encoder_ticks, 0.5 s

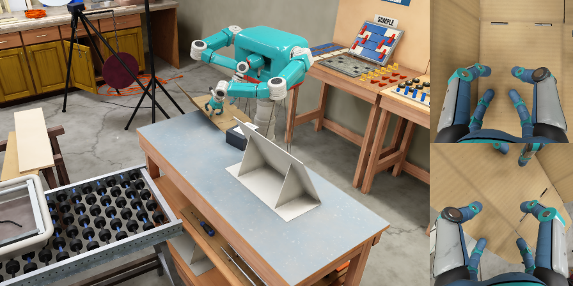R joints 88 18 -90 123 -125 99 44, 335 -24 37, 51 -8 -86, -17 -99 -1, 79, tips 0 -46 123, 46 0 123, 0 47 123, -46 0 123. L joints 74 33 -73 81 -80 62 -92, 476 12 22, -11 -49 -87, -82 -44 35, 42, tips 0 29 123, 30 0 123, 0 -25 122, -26 0 121. Torso joints 440. Base. Camera 1765 1507 1067, -55 -63 -54, -75 66 0
3046,2253,1025,3447,624,3172,2547,79,0,-46,123,46,0,123,0,47,123,-46,0,123,2885,2419,1219,2971,1142,2749,1002,42,0,29,123,30,0,123,0,-25,122,-26,0,121,440,0,0,2048

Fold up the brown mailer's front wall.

3054,2299,1008,3486,592,3121,2474,79,0,-46,123,45,0,123,0,46,123,-46,0,123,2878,2423,1209,2948,1110,2708,1089,55,0,30,123,30,0,123,0,-38,126,-38,0,126,439,0,0,2048
